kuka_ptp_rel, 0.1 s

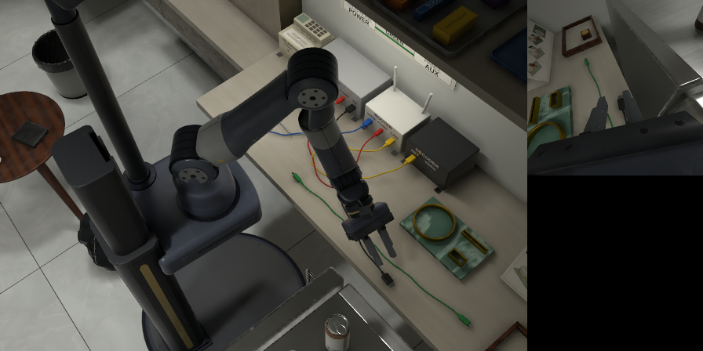R joints 35 53 111 70 -45 -20, 330 -373 87, -3 -79 -62, -100 4 0, 29. Torso joints 536. Camera -165 -816 1418, 24 51 -83, 84 -54 -9

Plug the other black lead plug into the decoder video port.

PTP_REL {A1 0.15, A2 1.10, A3 -0.55, A4 -0.45, A5 -0.27, A6 0.54}
